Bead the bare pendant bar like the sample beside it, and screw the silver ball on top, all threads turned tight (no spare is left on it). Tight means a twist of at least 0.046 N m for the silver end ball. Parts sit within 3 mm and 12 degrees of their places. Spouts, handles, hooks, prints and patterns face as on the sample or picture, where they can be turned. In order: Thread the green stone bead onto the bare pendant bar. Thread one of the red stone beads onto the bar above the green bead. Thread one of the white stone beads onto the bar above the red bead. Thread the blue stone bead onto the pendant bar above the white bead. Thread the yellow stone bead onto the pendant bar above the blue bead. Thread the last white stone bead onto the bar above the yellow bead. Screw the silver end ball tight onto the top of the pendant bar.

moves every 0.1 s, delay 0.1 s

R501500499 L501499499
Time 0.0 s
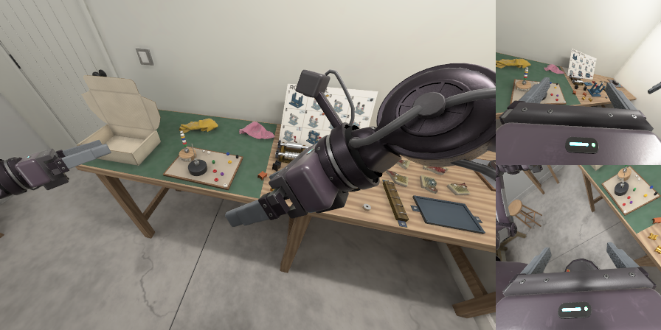C542 R501561297437574523557524579110e617531270 L416568339570507571568463437110e384602228

B502500502
B508501506
B516502512
B524503519
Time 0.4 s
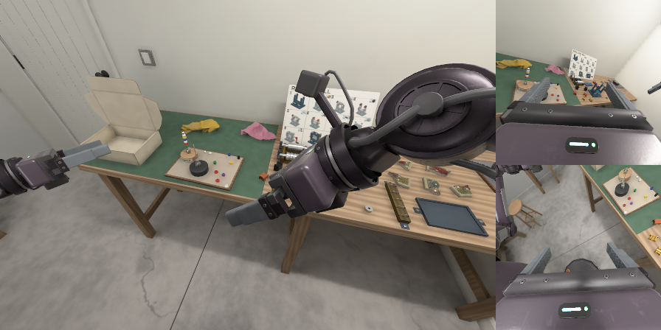C542 R501561297437574523557523579110e617531270 L416567339570507571568463436110e384602229

B531504525
R500500501 B538505529
B543506533
B547506537
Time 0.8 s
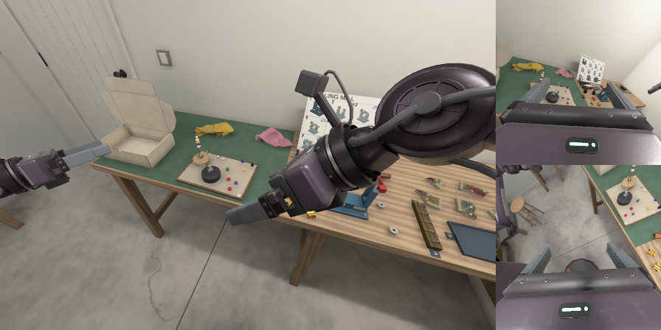C542 R501561297437574523557524579110e618531267 L416568340570507571568463437110e385602228

B550507540
B552508542
B553508543
B554507542
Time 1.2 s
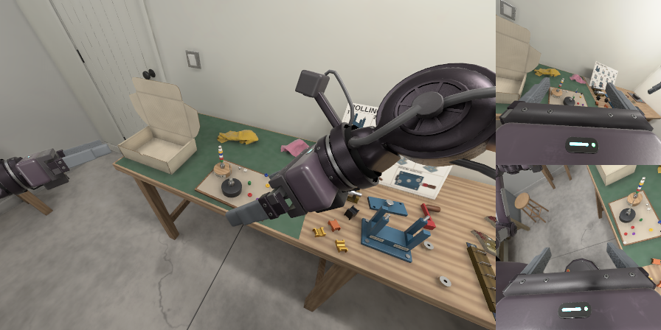C542 R501561297437574523557524579110e618531266 L416568339570507571568463437110e385602227

B552507541
B550507539
B546507536
B541506533
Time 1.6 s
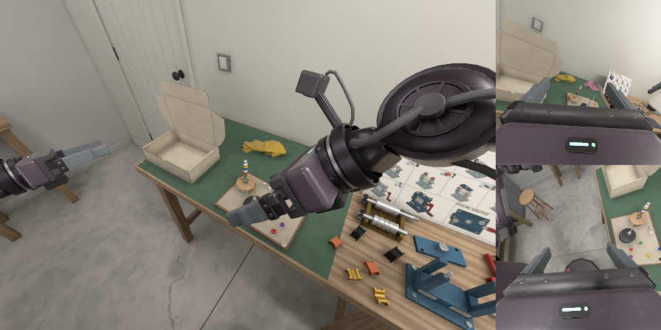C542 R501561296437574523557524579110e618531266 L416568339570507571568463437110e385602226

B535505529
B529503523
B522502517
B515501512
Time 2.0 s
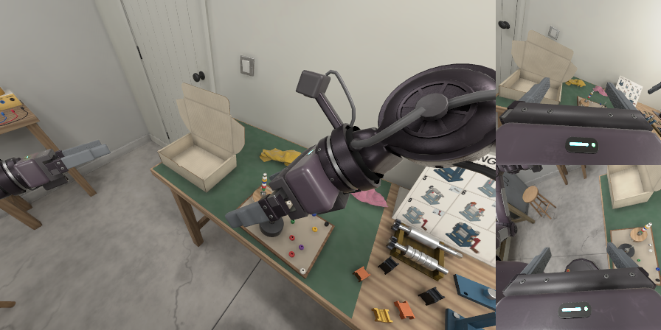C542 R501561296437574523557524579110e618531267 L416568338570507571568463437110e385602226

B507501506
hold
hold
hold
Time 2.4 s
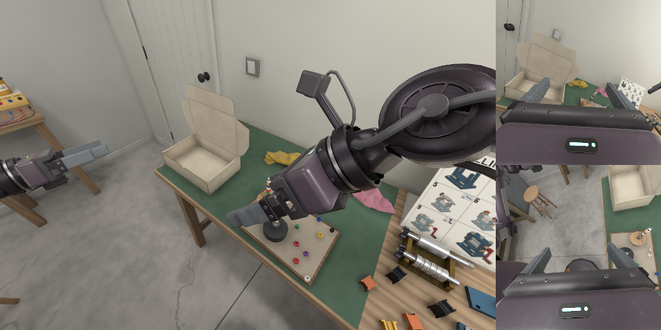C542 R501561296437574523557523579110e617531270 L416568338570507571568463436110e385602227

hold
hold
hold
hold
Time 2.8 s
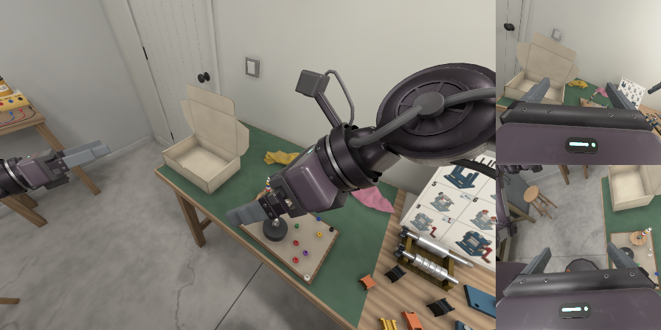C542 R501561297437574523557524579110e617531270 L416568339570507571568463437110e384602228

hold
hold
hold
R501497499 L501496499
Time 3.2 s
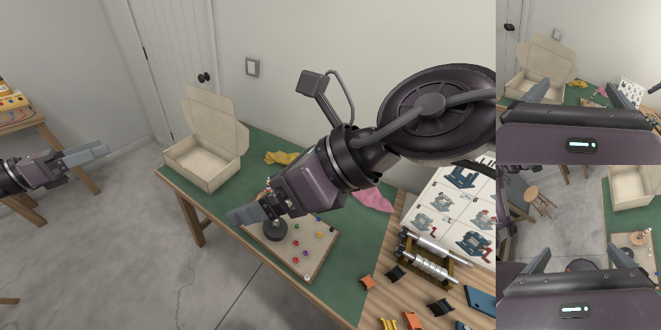C542 R501561297437574523557523579110e617531271 L416568339570507571568463437110e384602228

R501490499e500491501 L501490499e499490501
R501482499e500482501 L501482499e500482500
R501477499e500478501 L501476498e499477501
R501475498e499478501 L501474498e498477502
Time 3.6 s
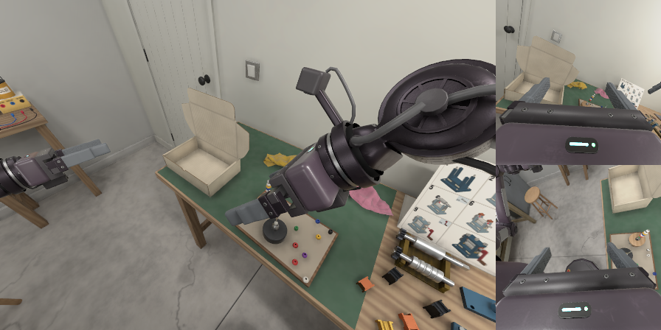C542 R501560297437574523557524579110e617532270 L416567339570507571568463437110e384603228

R501476498e499479501 L501475499e498478502
R501478499e500480501 L501478499e499479502
R501480500e500480501 L501480499e500480501
R501480499e500480500 L501480499e500480500
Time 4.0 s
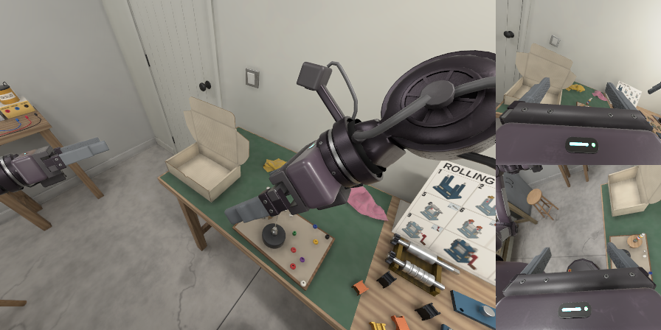C542 R501559296437574523557524579110e617531271 L416566339570507571568463437110e384603229

R501480498e500481500 L501480499e500480500
R502484498e501483501 L501483498e501481499
R502491499e501488501 L501491498e502487498
hold
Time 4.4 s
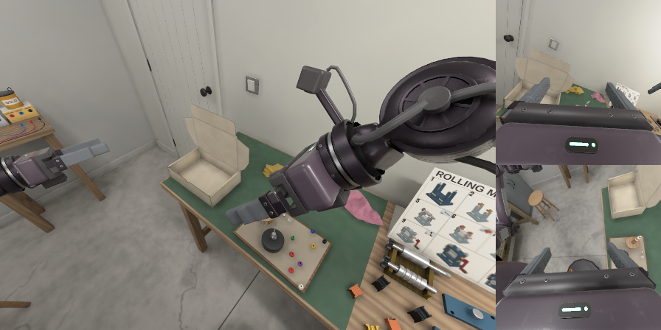C542 R501560296437574523557523579110e617532271 L416567339570507571568463437110e384603228

hold
hold
L501498499
R501499498500500500460
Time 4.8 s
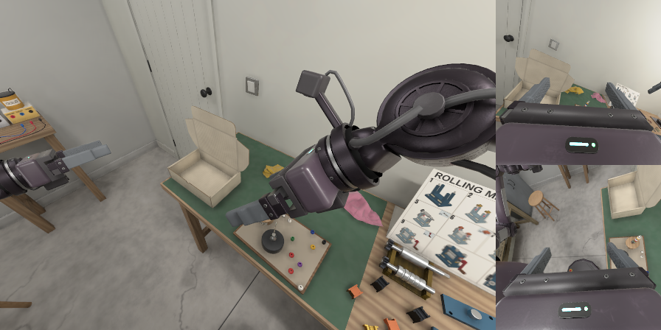C542 R501561297437574523557524579110e617531270 L416568339570507571568463437110e385602228

R498500502500501500460
R494500508501502500460
R489504518502504500460
R485509529503506500460
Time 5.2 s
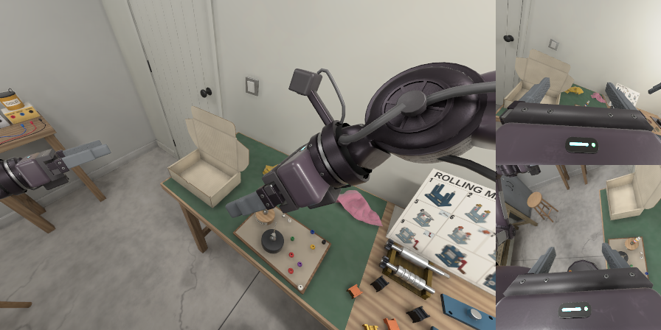C542 R499561300438574525558523578084e615530273 L416568339570507571568463437110e384602228

R489519534504508499460
R498531535505510499460 L501499499
R509538529506511499460e499511508
R519542522506511499461e507515500
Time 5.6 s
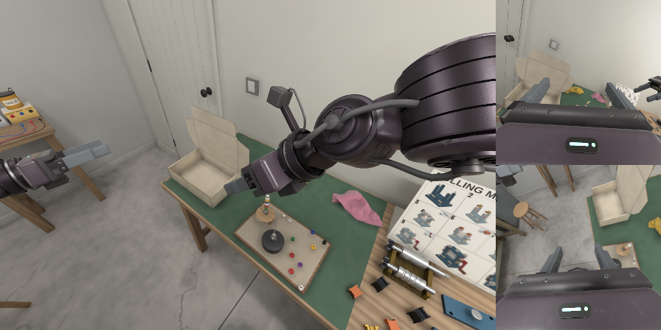C542 R496572315443573537568518571056e609530281 L416568339570507571568463437110e385602228

R525544515505510500500
R527545511504509500500
R528544510504508499500
R528544510504508499500
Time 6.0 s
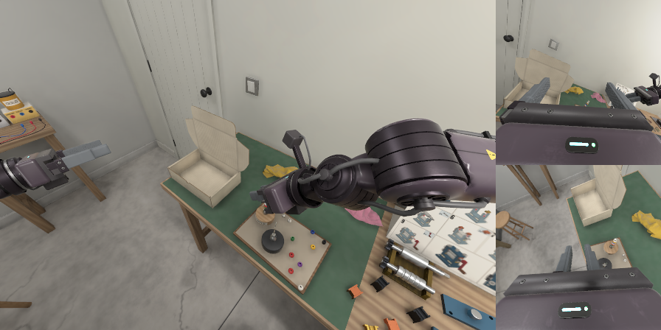C542 R506592322450571550578512561024e613539280 L416568339570507571568463437110e384602228

R528544510504508500500
R528543509504507500500
R527544508504507499500e514521478
R526545508504508499500
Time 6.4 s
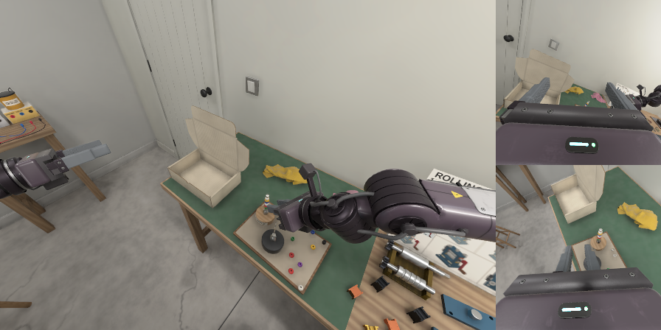C542 R518612327457568559585508552024e621552270 L416568339570507571568463437110e384602228

R524545508503508500500
R523546508503508500500
R521547508504508499500
R520547507504507499500
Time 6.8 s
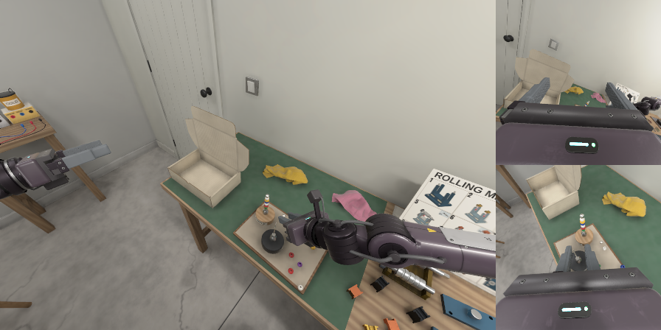C542 R528633331466566567591505541024e624560263 L416568339570507571568463437110e384602228

R518546506504507500500e492518512
R516544506505507500500
R513539505504506500500
R510534504503505500500
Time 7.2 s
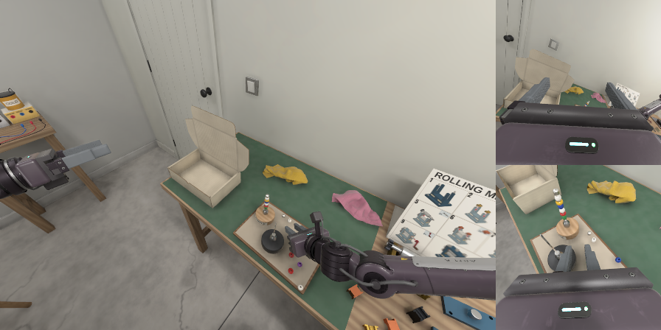C542 R537654334475562574595501531024e621569267 L416568339570507571568463437110e384602228

R507528503503504500500e489522508
R506522502502504500500e491520503
R505515501502503500500
R503509500
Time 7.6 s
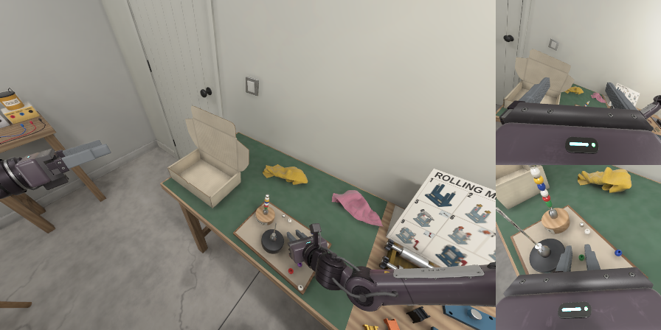C542 R540666335480560577597500525024e617578270 L416568339570507571568463437110e384602228

R502505500500501500500
hold
hold
hold
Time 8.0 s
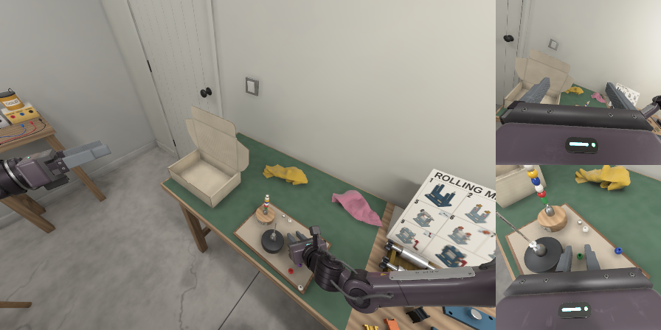C542 R540668335481560578597500524024e616580271 L416568339570507571568463437110e385602228

hold
hold
R501499498
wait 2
R501500499
R501505499
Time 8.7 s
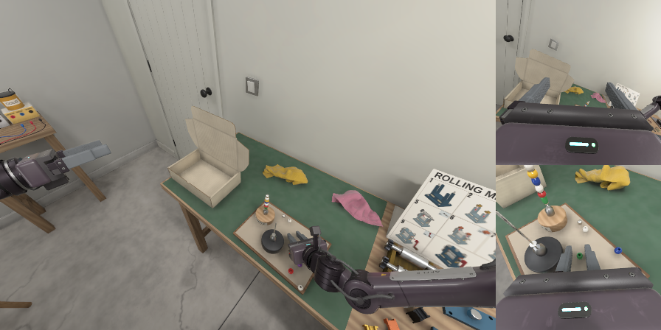C542 R541668335481560578597500524024e616580271 L416568339570507571568463437110e384602228

R501510499
R501511499
R500510500501500500487
R500507500
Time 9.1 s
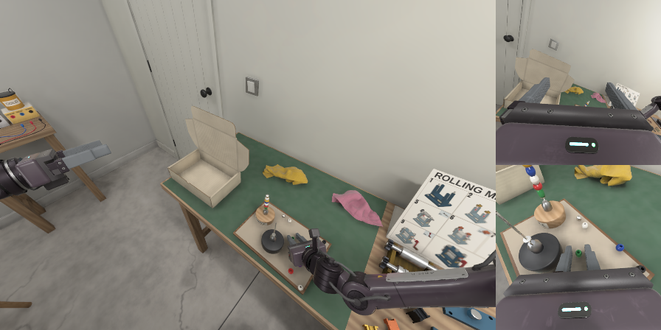C542 R541673335481559578597500524024e615582271 L416568339570507571568463437110e384602228

R501505499
hold
hold
hold
hold
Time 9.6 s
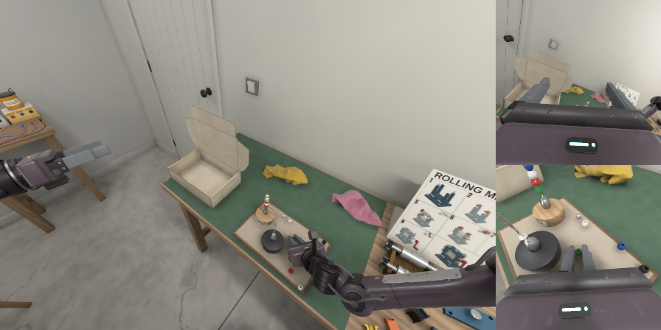C542 R541674336481559579597500524013e613584272 L416568339570507571568463437110e385602228

R500494499
R500485499
R498472499
R495463498
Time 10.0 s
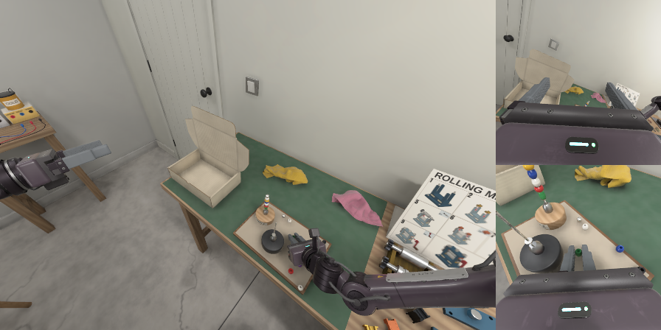C542 R541670335481559578597500524013e615582271 L416568339570507571568463437110e384602228

R490456497
R486452497500499500500e509481496
R485453497e507482498
R484457497
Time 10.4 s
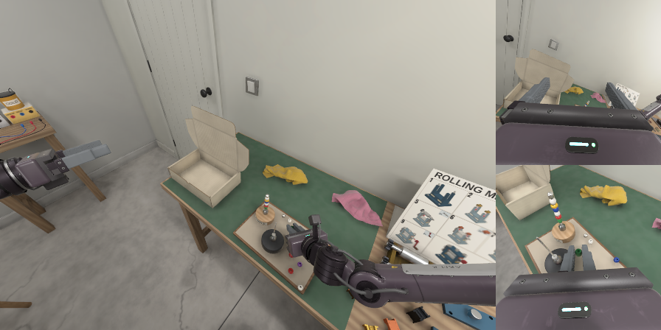C542 R535650335480559578597500525013e619574268 L416568339570507571568463437110e384602228

R482466497
R480475496501499500500
R480485496
R482494496
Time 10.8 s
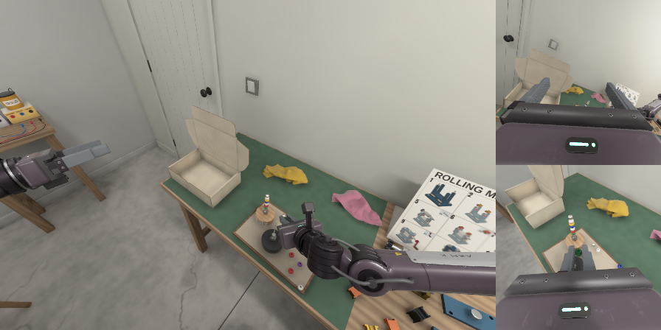C542 R527636333480559578597499525013e620571269 L416567339570507571568463437110e384602228

R486499497
R492501497
R497501498
hold
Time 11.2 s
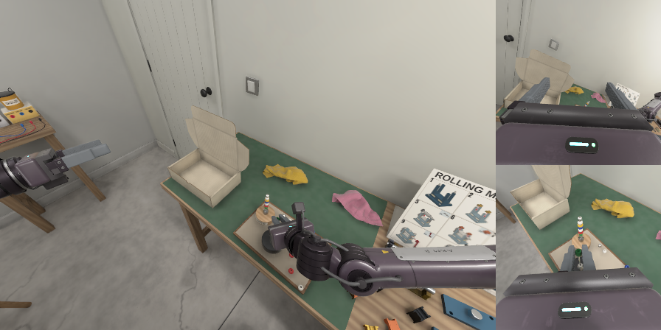C542 R522635333480559578597499525013e616573274 L416568339570507571568463437110e385602228

R501500498
hold
hold
R501503499
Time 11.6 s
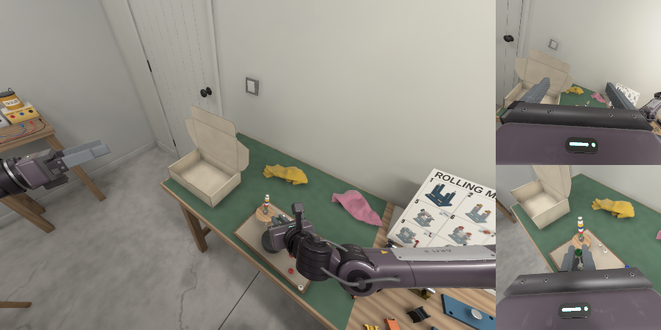C542 R522636333480559578597499526013e616573275 L416567339570507571568463437110e384602228

R501506499
R501506498
R501506499
R501510499
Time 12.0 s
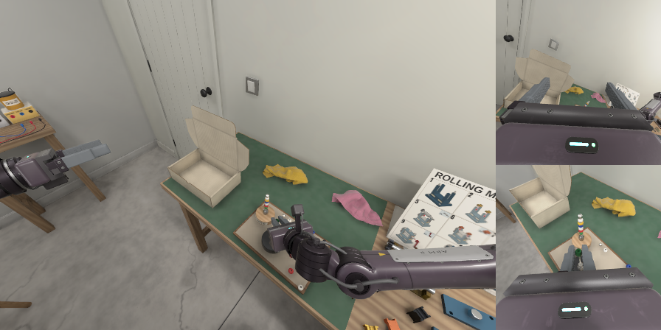C542 R522638333479559578597500526013e615574275 L416567339570507571568463437110e384602228

R501515498
R501520498
R501525498
R501525498
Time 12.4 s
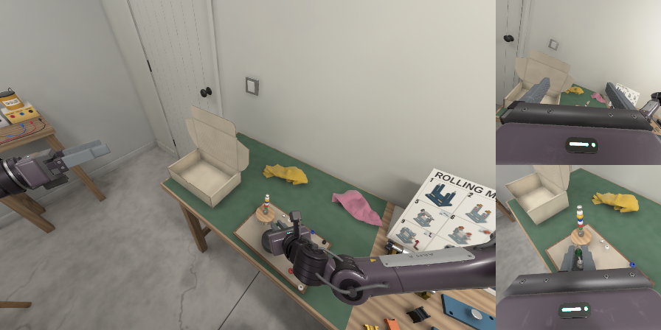C542 R522646333479559578597500526013e613576278 L416567339570507571568463437110e384602228

R501523498
R501519499
R500515499500500500512e494505504
R501510498e496501504
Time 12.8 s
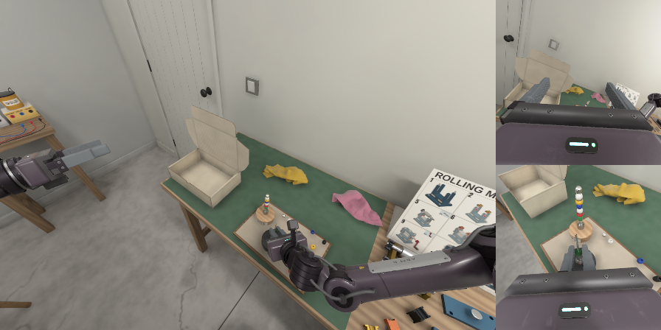C542 R522655333480558579597499526013e609581280 L416567339570507571568463437110e384602228

R501506498
hold
hold
hold
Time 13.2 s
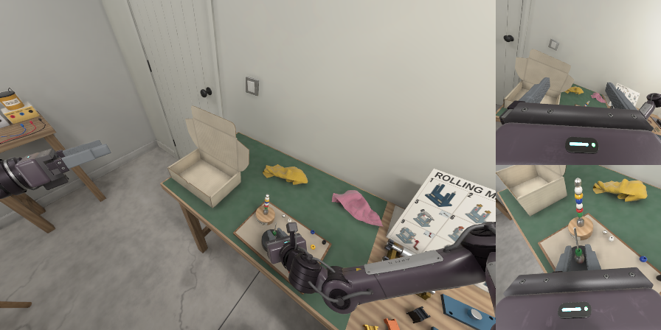C542 R522658333480559578597499526025e607582281 L416568339570507571568463437110e385602228

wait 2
R503496492
R506494485e508501490
R513499480499499500500e512504482
R519507479e515505477
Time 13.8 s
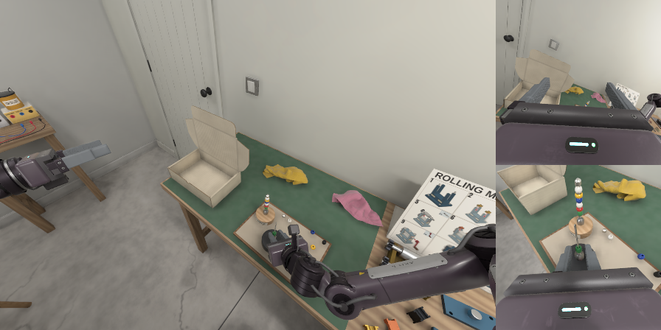C542 R523657329480559578597500526025e609582279 L416568339570507571568463437110e385602228

R524517484499499500500e516502476
R524523489499498500500
R521521493499498500500
R517517495499498500500
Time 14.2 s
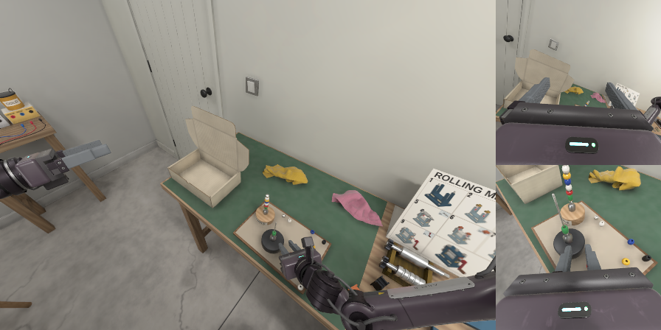C542 R532663323478560577596500528025e615583270 L416568339570507571568463436110e384602228

R511512496499499500500e505501490
R507506497e503503491
R504502498e502501495
hold
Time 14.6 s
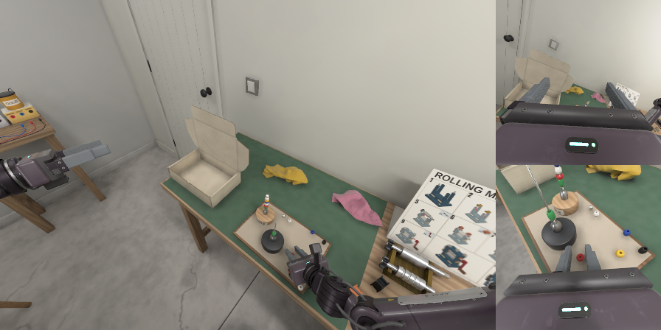C542 R537669321477561575596500530025e617583266 L416568339570507571568463437110e384602228

hold
hold
R500505499
R500510499
